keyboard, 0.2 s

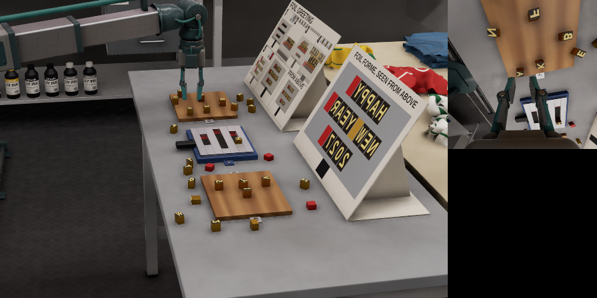R -78 731 1961, 0 100 -1, 100 0 1, 27. Base. Camera 808, 1 42 91, 100 -2 0

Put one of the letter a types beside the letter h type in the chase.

> a1 f8 w2
